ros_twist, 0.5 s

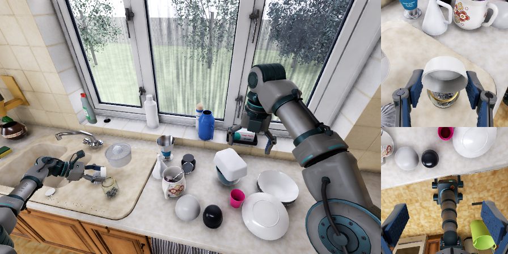R 522 25 465, 0 0 -100, 0 -100 0, 96. L 436 640 162, 58 -56 -59, -70 -71 -1, 58. Base. Camera 75 40 832, 76 30 -58, 37 -93 0

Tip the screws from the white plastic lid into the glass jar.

right_twist: {linear: {x: 0.000, y: 0.000, z: 0.000}, angular: {x: 0.00, y: 0.00, z: 0.00}}
right_gripper: {position: 0.096}
left_twist: {linear: {x: -0.030, y: 0.058, z: -0.036}, angular: {x: 0.00, y: 0.00, z: 0.00}}
left_gripper: {position: 0.048}
cmd_vel: {linear: {x: 0.000, y: 0.000}, angular: {z: 0.000}}
